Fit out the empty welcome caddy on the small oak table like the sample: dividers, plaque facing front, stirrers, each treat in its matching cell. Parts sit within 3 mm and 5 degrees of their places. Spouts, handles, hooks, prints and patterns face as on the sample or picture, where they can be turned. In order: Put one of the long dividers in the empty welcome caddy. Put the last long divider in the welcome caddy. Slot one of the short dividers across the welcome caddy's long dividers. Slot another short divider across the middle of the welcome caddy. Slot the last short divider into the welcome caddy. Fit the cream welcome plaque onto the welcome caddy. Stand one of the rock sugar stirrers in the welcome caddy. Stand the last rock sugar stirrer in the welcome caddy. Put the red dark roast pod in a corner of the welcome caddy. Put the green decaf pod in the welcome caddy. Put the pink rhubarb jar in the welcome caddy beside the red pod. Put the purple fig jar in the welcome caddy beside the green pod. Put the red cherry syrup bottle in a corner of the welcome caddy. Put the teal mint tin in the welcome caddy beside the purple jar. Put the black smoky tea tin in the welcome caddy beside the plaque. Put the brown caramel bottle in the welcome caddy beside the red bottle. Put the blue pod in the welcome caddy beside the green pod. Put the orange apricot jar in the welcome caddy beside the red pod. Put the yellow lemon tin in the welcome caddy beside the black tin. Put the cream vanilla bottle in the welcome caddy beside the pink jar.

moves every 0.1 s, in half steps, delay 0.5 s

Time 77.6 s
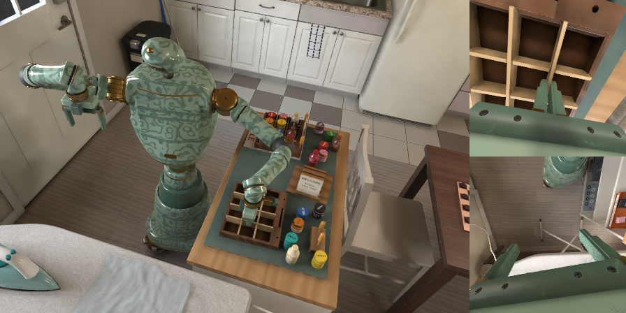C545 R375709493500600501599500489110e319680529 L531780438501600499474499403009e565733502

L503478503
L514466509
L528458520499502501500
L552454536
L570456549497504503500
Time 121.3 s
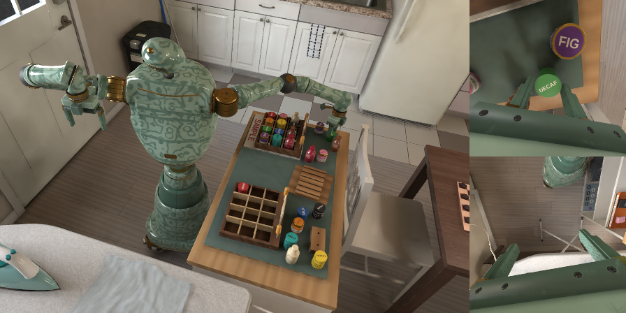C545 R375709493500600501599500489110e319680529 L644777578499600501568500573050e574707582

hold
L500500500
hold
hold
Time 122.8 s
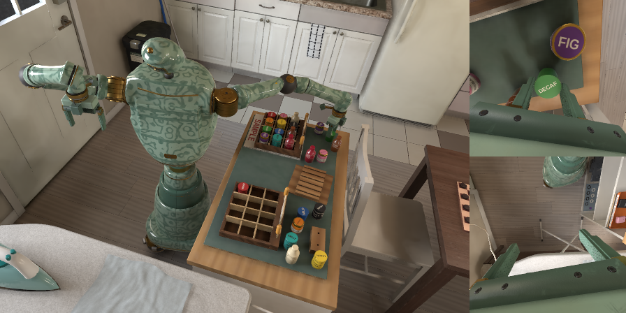C545 R375709493500600501599500489110e319680529 L644777578499600501568500573045e574707581

L450432426499560499500
L443444410497570500500
L437458402499576501500
L435468399499576501500
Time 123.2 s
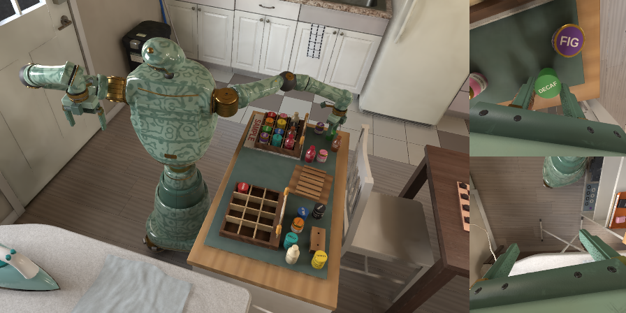C545 R376709493500600501599500489110e319680529 L642771575500600501574500567045e571700585

L435472396497574500500
L433476395497572500500
L432482396499570501500
L430488395499568501500e519510476
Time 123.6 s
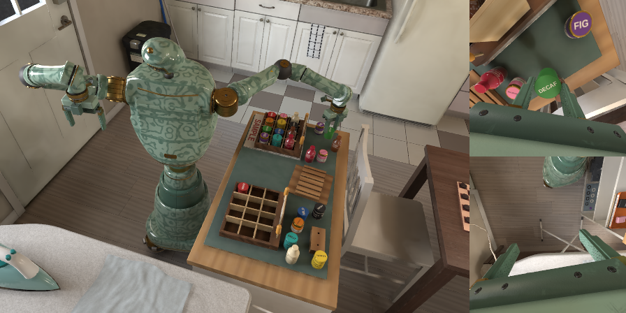C545 R375709493500600501599500489110e319680529 L632758558501600500596499528045e566690589

L428492395497566500500e523518472
L428494397497564500500
L425494400499562501500
L422492400499560501500
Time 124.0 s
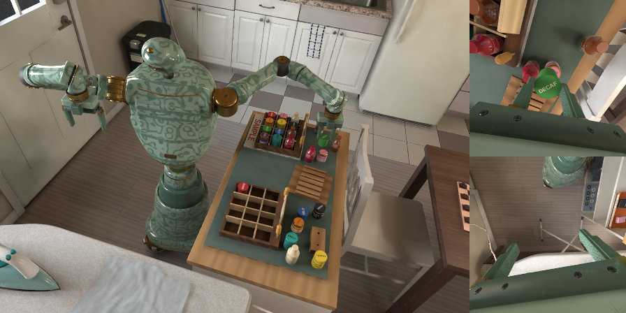C545 R375709493500600501599500489110e319680529 L618752536501600499597499475045e567688587

L419492403499558501500e530516440
L416494409499556499500e529522435
L415494410499556499500e526520430
L409494413499556501500e525524420
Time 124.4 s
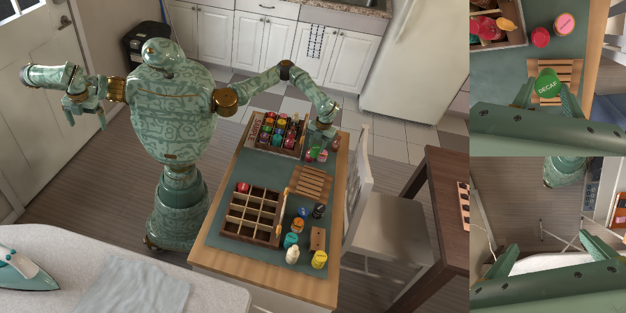C545 R375709493500600501599500489110e319680529 L603751514500600498574498433045e572691579

L406496416499554501500e521528413
L405502423500554500500e517536408
L403508427500556500500e511546403
L402514431497556500500
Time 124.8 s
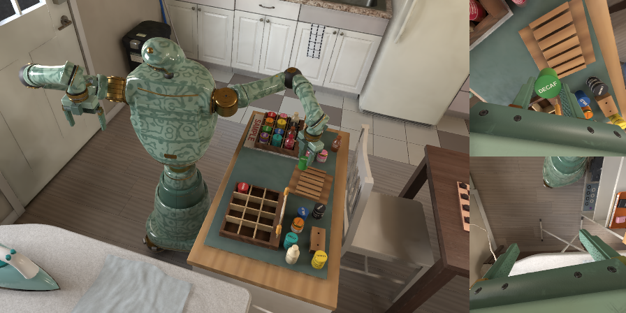C545 R375709493500600501599500489110e319680529 L585749494500600498539498408045e578694565

L397522435497556500500
L395526441500558500500
L393528445500560500500
L393532448500564500500
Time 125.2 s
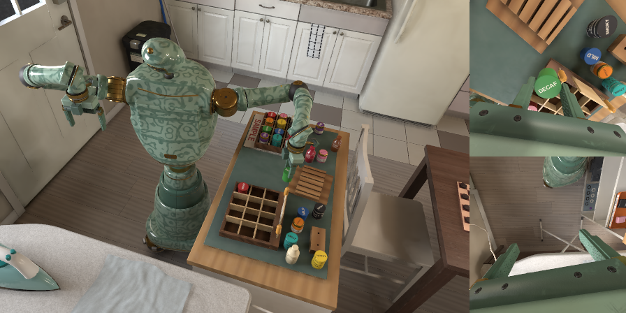C545 R375709493500600501599500489110e319680529 L565749476499600499499499400045e582702545

L394532452500564500500
L403532461499560501500
L420532469497550500500
L448526481499534499500
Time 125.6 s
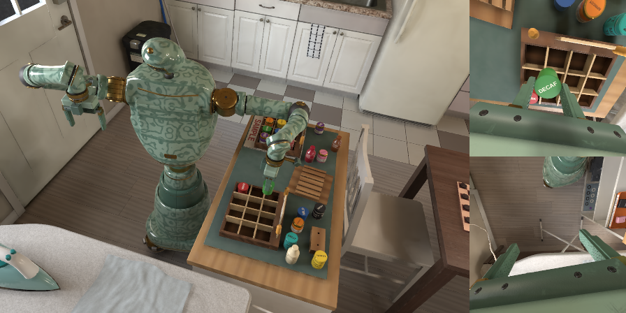C545 R375709493500600501599500489110e319680529 L543754462498600499457499410045e579715522

L470518490500520500500
L489508497
L497502500499502501500
hold
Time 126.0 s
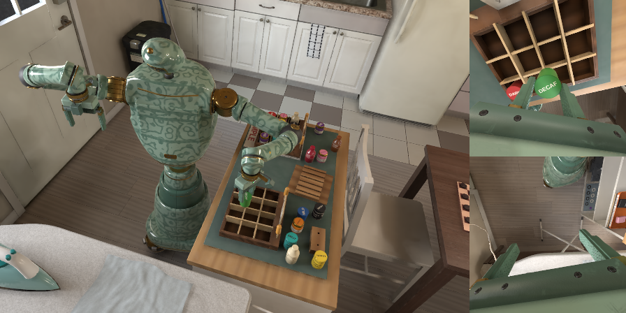C545 R375709492500600501599500489110e319680529 L522761453498600500421498438045e569726504

hold
hold
hold
hold
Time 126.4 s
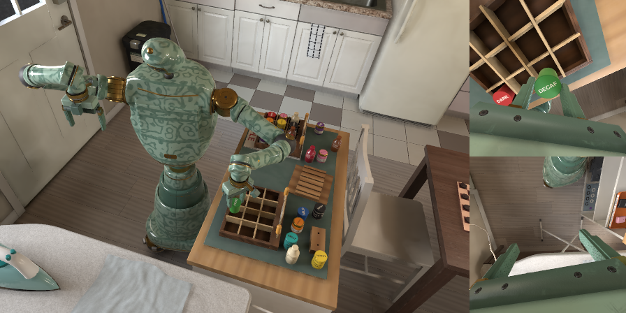C545 R375709493500600501599500489110e319680529 L516765450498600500414499449045e566728501

L501498501
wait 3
L501502501
L503504500500500497500
L507504499
L507506499500498497500
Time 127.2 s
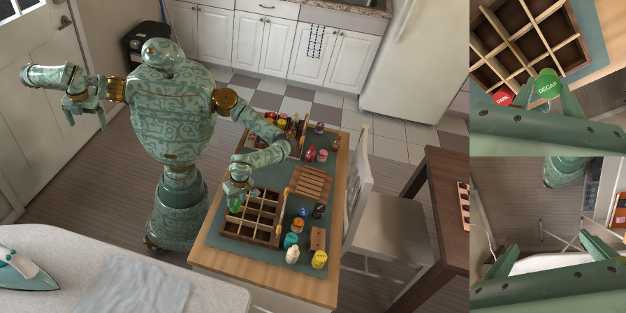C545 R375709493500600501599500489110e319680529 L517764450498600500414498449045e566728501

L506518500500498497500
L503532500
L500542500
L500544500
L501532501
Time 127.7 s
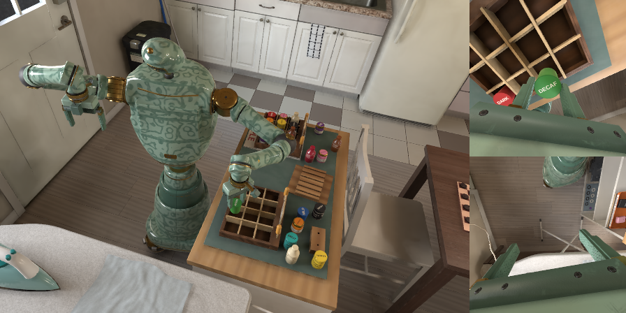C545 R375709493500600501599500489110e319680529 L518765450499600500414499449045e566728501

L501518501
L499508501
hold
hold
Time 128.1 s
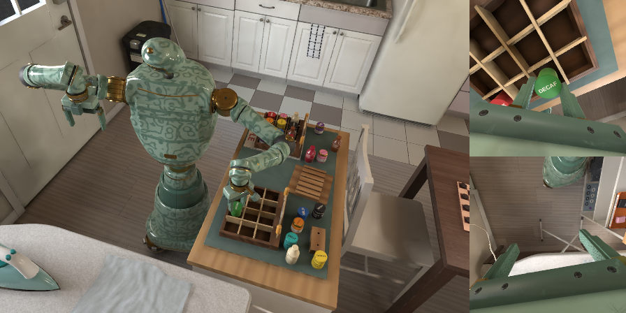C545 R375709493500600501599500489110e319680529 L518773450501600500414500448045e566733502

L500500500500500500507
hold
hold
hold
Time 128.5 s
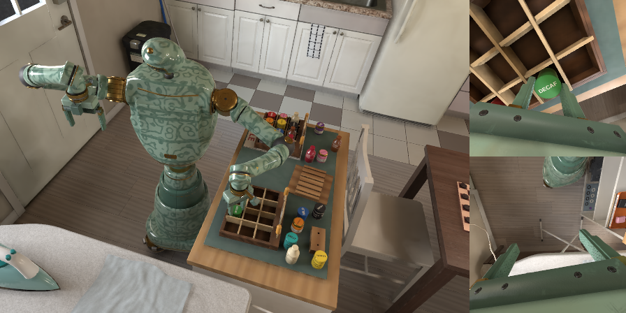C545 R375709493500600501599500489110e319680529 L518776450501600500414500448045e566734503

L500494503
L500484503
L511474509500494500500
L527466521500486500500
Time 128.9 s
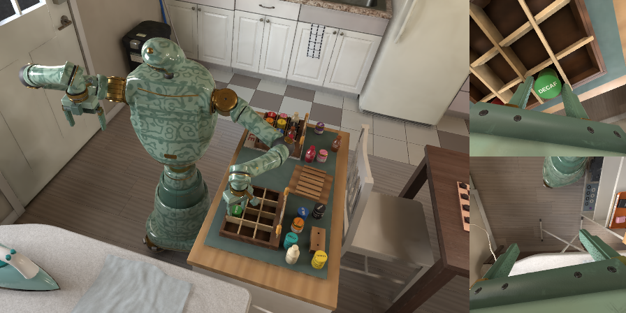C545 R375709493500600501599500489110e319680529 L518777450501600500414501448052e566734503

L546468539499476501500
L567474557499464501500
L583482570500456500505
L591486576500452500500
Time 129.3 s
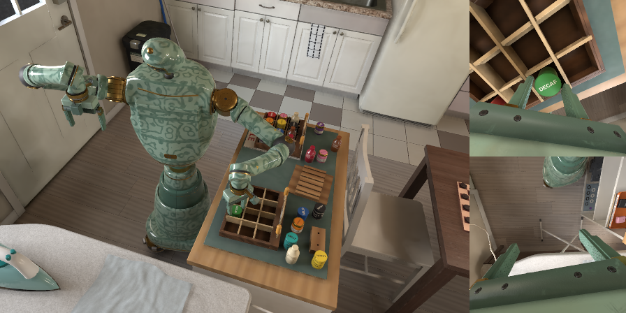C545 R375709493500600501599500489110e319680529 L519774451501600500415501447052e567732503

L593488575500450500500
L594488576500450500500
L593488577499452501500e500396617
L593488577499452501500
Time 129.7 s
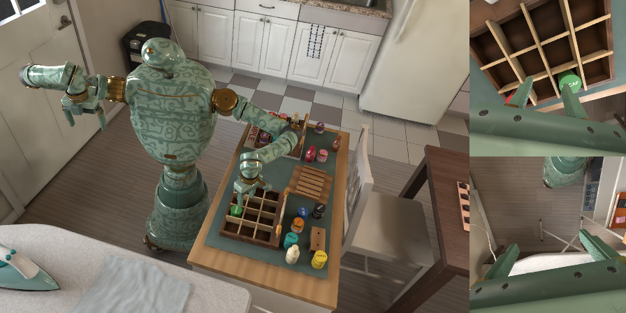C545 R375709493500600501599500489110e319680529 L532768462500600499431500428058e577721518

L595488577501450501500
L594490576501450501500
L594490576500450500500
L594488579500450500500e469470577
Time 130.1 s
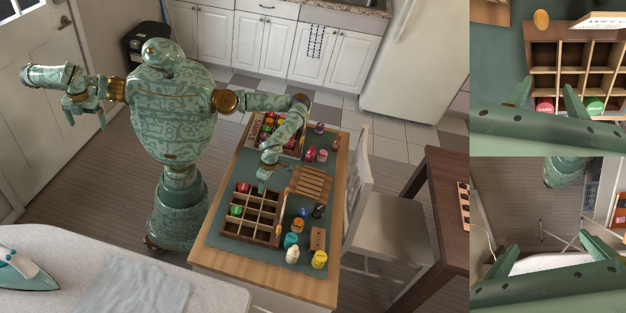C545 R375709493500600501599500489110e319680529 L551766478501600498461499408057e581698544

L594488579500452500500
L594490579500452500500
L594490576501452499500
L593488575501450499500
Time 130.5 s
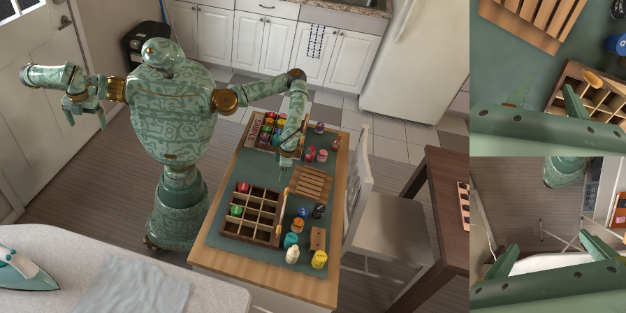C545 R375709493500600501599500489110e319680529 L571764494500600498497498400057e575685564

L591490576500450500500
L593492577500452500500
L591498576500452500500
L587508572501454499500
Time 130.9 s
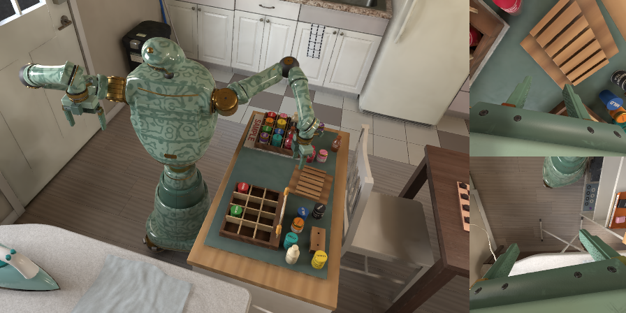C545 R375709493500600501599500489110e319680529 L591761511501600498533498406057e569681577

L576522560503462500500
L559538546501470499500
L538540530501480499500
L518532516500490500500
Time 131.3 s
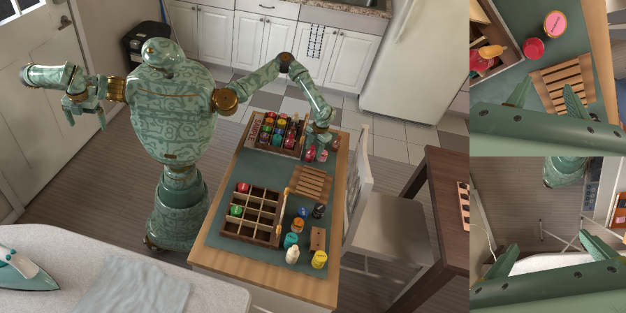C545 R375709493500600501599500489110e319680529 L611760528501600498565498424057e567680581

L506520503
hold
L500500500501500499500
hold
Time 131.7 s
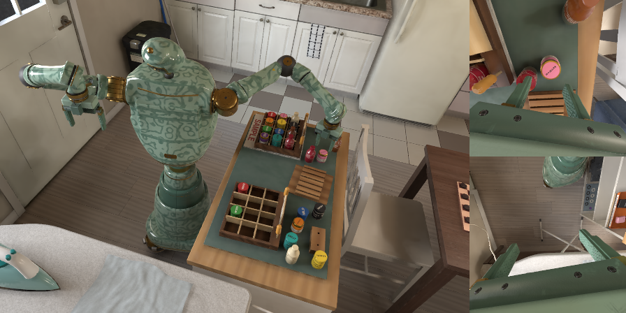C545 R376709493500600501599500489110e319680529 L624767539501600499581498441057e569685580

L500500500
L500502500
L500506500
L500510500501500501500
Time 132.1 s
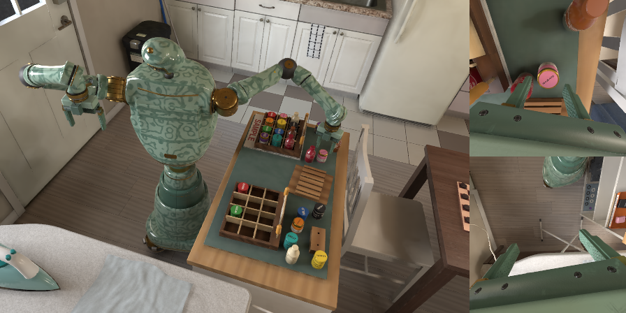C545 R375709493500600501599500489110e319680529 L625769539501600499582498442057e570686580

L503518500503498503500
L503526500503498503496
L501530501
L500526500501500499496
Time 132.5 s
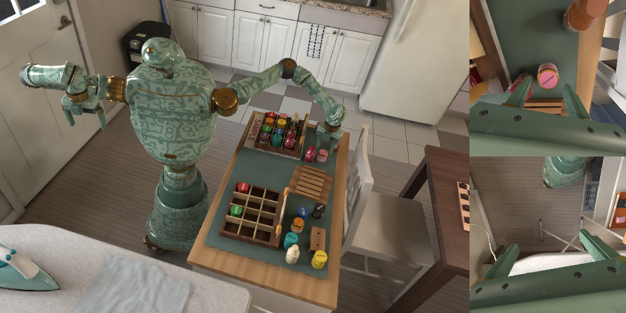C545 R375709493500600501599500489110e319680529 L625770539502600499582498442057e570686579

L500518500
L500510500500500500500
hold
L499502501
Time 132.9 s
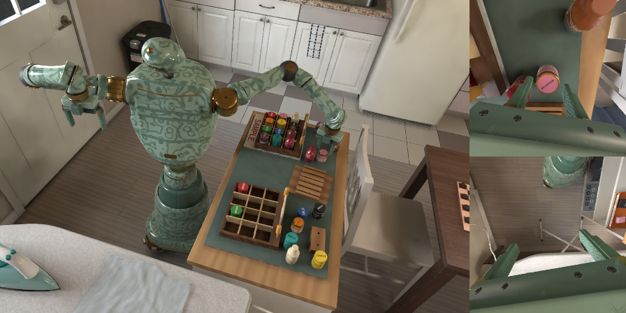C545 R376709493500600501599500489110e319680529 L625775539500600501582501443053e572689577

L499500501
L500498500500500500496
L500498500
L500500500500500500496
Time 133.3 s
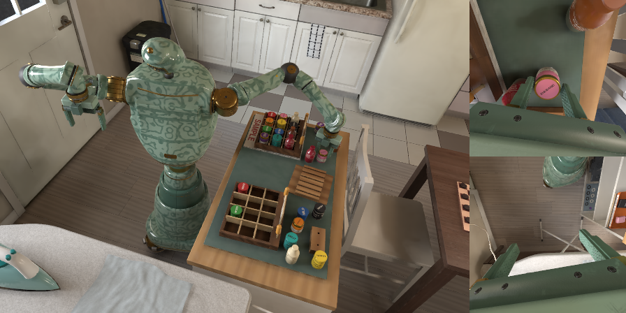C545 R375709493500600501599500489110e319680529 L625778539500600501582501443049e573690577

hold
L500500500500500500496
hold
hold
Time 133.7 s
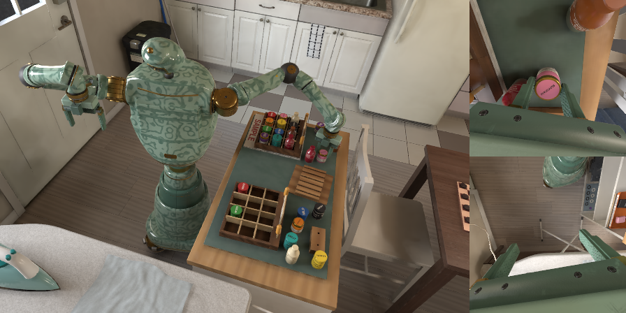C545 R375709493500600501599500489110e319680529 L625778539500600501582501443045e573690577

L500488500
L500472500
L499450501
L499428501
L496414499500504500500
L489410494500508500500
L473420481499520501500
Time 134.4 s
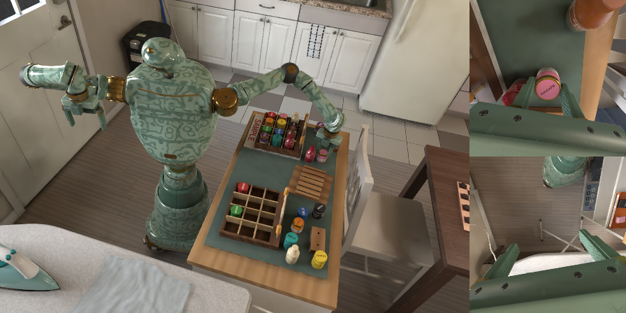C545 R376709493500600501599500489110e319680529 L625776539500600501582501443044e572689577

L452434466499534501500
L428458450499552501500
L410482437500564503500e490500515
L402496428500572503500
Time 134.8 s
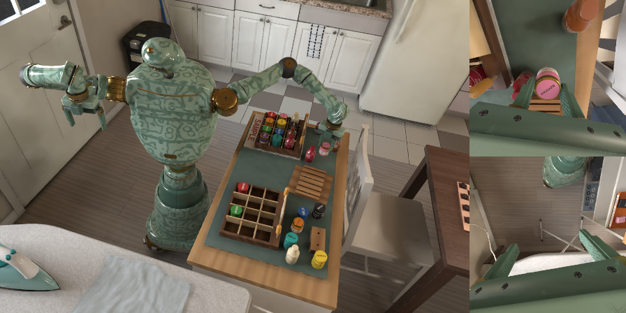C545 R375709493500600501599500489110e319680529 L625761539500600501581500442044e568681579

L399504425497574503500
L396510425497576503500
L395514424497576503500
L395514424497576503500
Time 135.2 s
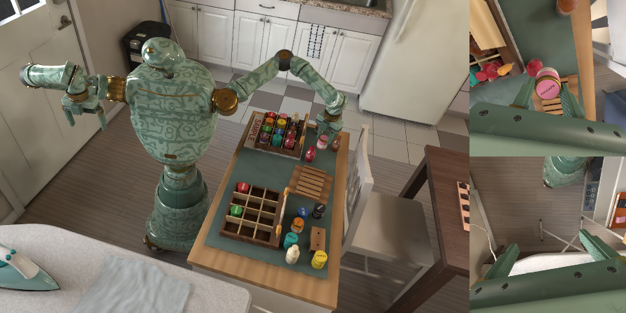C545 R375709493500600501599500489110e319680529 L613749530500600501560500420044e565677582

L395514424499576501500
L395514424499576501500
L395514424499576501500e542542425
L395514424497576503500
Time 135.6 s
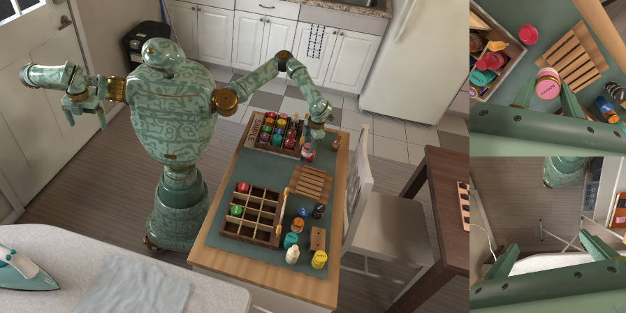C545 R375709493500600501599500489110e319680529 L592750514499600500510501400044e567680580

L396514425497576503500
L403518430499570501500
L412522435499564501500
L431530453499550501500
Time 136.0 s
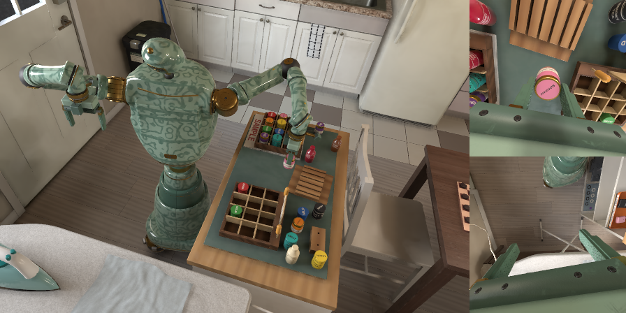C545 R375709493500600501599500489110e319680529 L570753499499600501456500410044e575686567

L455536468499532501500
L478530486499516501500
L493522496
L500512500
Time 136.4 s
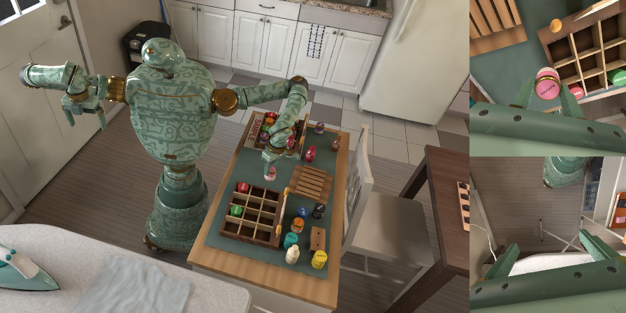C545 R375709493500600501599500489110e319680529 L549757483498600501416499445044e581698545

hold
hold
hold
L501500501500498497500
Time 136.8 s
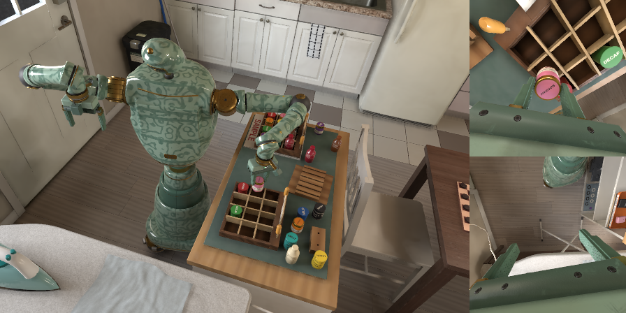C545 R375709493500600501599500489110e319680529 L541763477497600501406498465044e582705537

L504504501500498494500
L504508501
L504512501500498497500
L501522501
L500534500
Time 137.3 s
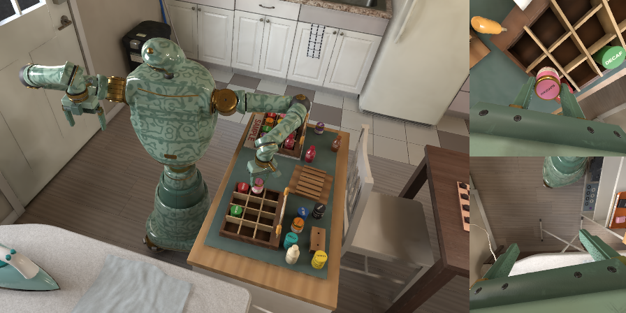C545 R375709493500600501599500489110e319680529 L541764477498600501407498464044e582705537

L500540500
L500538500
L500526500
L501514501
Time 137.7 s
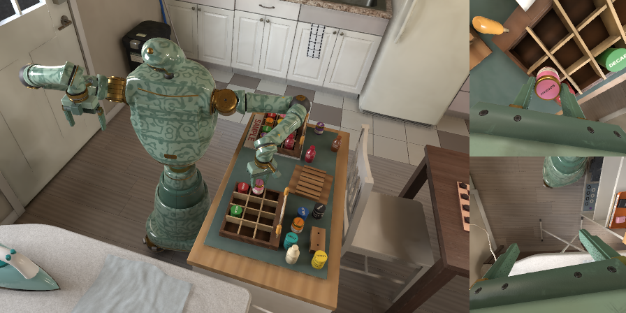C545 R375709493500600501599500489110e319680529 L542767477501600501407501463044e582705536

hold
L499500501
hold
L500500500
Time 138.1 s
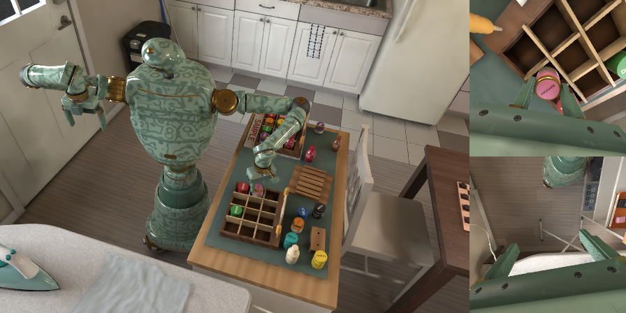C545 R375709493500600501599500489110e319680529 L541775477500600501407501463044e582707535

L500500500500500500510
L500500500500500500507
hold
L501488501
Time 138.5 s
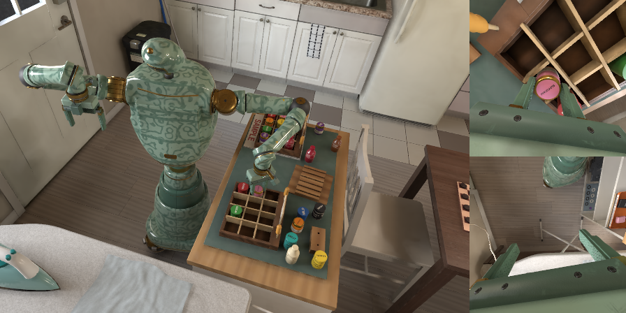C545 R375709493500600501599500489110e319680529 L541776477501600500407501463044e582707535

L501474501
L510456499499498499500
L523442495500496500500
L547434491500492500500
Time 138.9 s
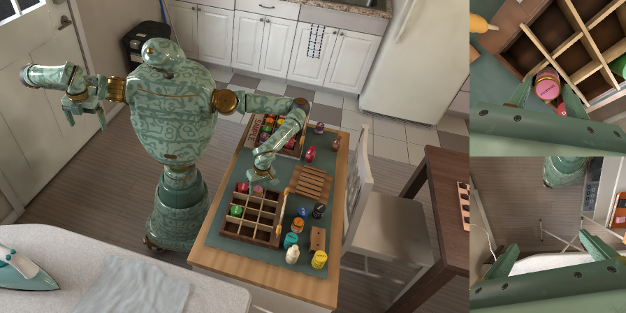C545 R375709493500600501599500489110e319680529 L541776477500600501407501463051e582707535

L571434487500486500506
L593446487500482500500e501482533
L608460493500482500500
L616476501500482500500
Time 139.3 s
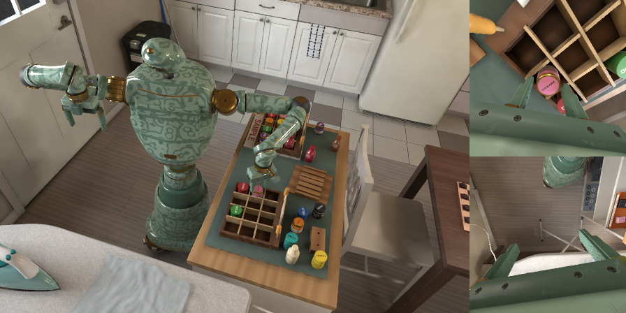C545 R375709493500600501599500489110e319680529 L543770477501600500407501462051e582704537

L617488511500480500500
L620496522499480499500
L620500534499480499500
L617500545499482499500
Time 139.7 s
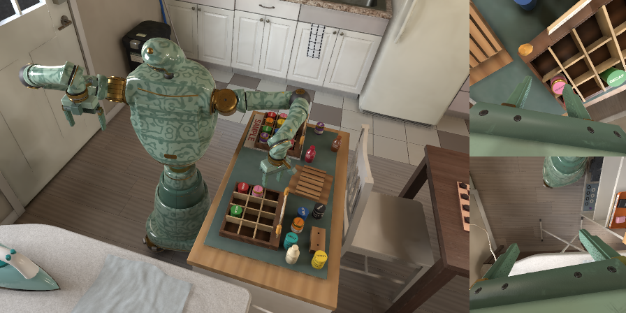C545 R375709493500600501599500489110e319680529 L559757474500600500412501452057e582700544

L611502553499482499500
L607502561499482499500e497500531
L603502568500482500500
L598504575501480499500
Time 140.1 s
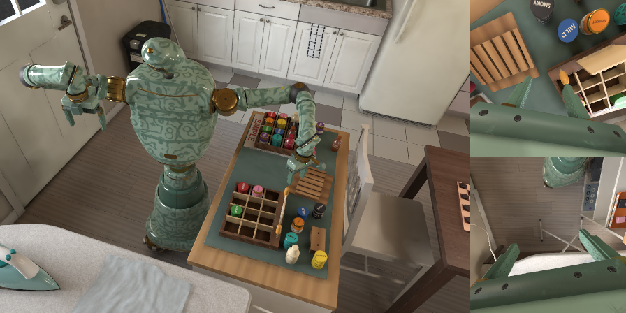C545 R375709493500600501599500489110e319680529 L585755477500600500420500440057e581696550

L592504583501480499500
L585502590500482497500
L580502596500482497500
L568502601501480499500
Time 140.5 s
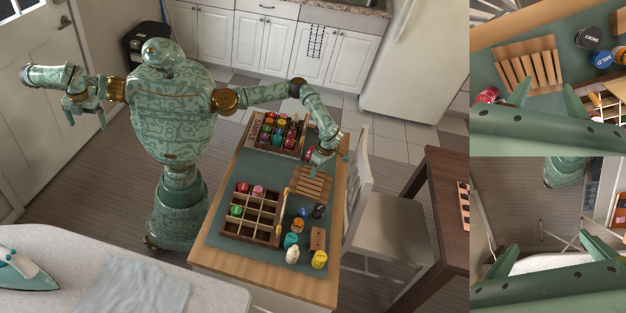C545 R375709493500600501599500489110e319680529 L608755489499600499428499430057e580695557

L557502607500478500500
L543502612500478500500
L531502618500476500500
L517504620501474499500
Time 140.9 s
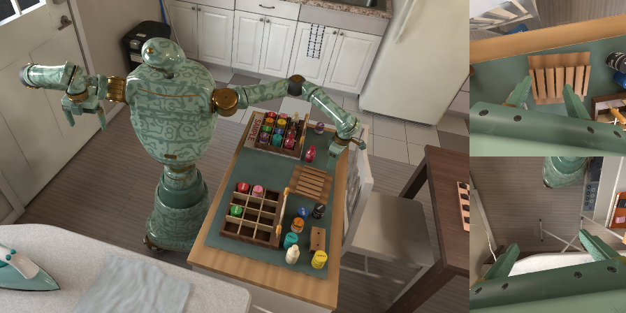C545 R375709493500600501599500489110e319680529 L627756507499600499439499421057e579695562

L507504622501474499500
L500504623500472500500
L494504623501468501500
L487508621501466501500
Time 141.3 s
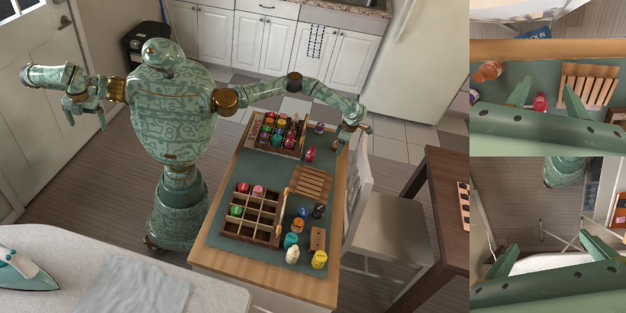C545 R375709493500600501599500489110e319680529 L638756530499600499453499412057e577695570

L482512619500464500500
L476520613500460500500
L473528604501458501500
L477536582501466501500
